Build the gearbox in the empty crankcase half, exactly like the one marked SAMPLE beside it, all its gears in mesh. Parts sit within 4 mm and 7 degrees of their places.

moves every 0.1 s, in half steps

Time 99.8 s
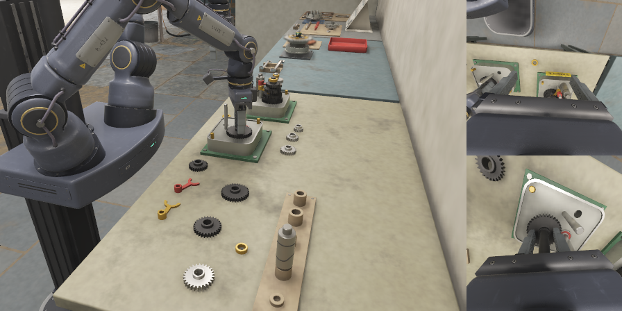C529 R504612491500600500483500599037e452512448 L488575558500600500529500596110e413495566

hold
hold
hold
R497498497
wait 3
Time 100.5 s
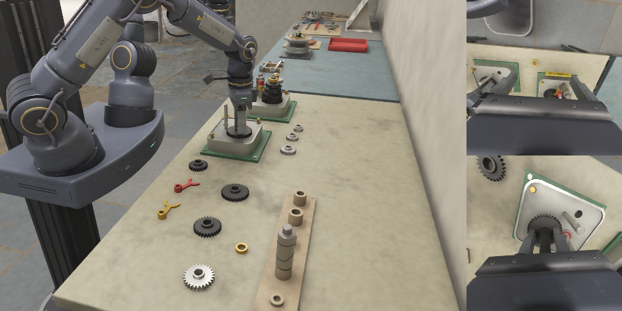C529 R504612490500600500483500599037e452512448 L488575558500600500529500596110e413495566

R498482499 L511502490500500500460
R498462499 L527508479500500500460
R498430499 L552514467500502500460
R497410497 L573520456500502500460
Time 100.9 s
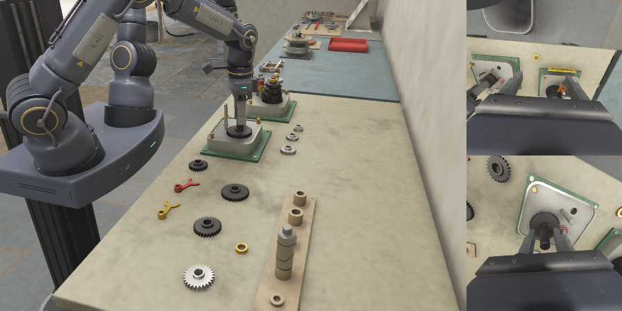C529 R504602490500600500483500599037e449510447 L496577554499600500529500596080e420493564

R493398486500502500500 L588524446500500500460
R485406471500504500500 L595526440501500498463
R473450439500510500500 L598526439
R459504411500516500500 L595526440
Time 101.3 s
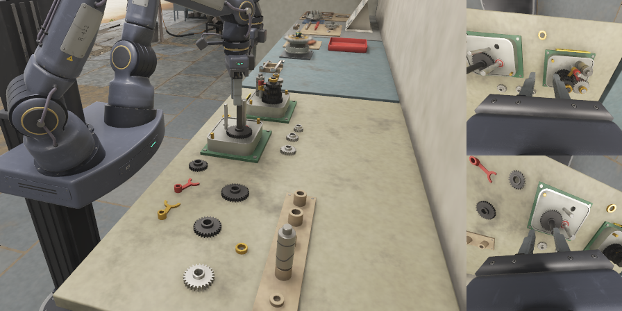C529 R500588482500600500488500599037e441502440 L516583542499600500529500596036e442492555

R452524393500518500500 L597526441
R451516390500518500500 L596528443
R451508390500518500500 L594536444
R450508387500518500500 L588550446
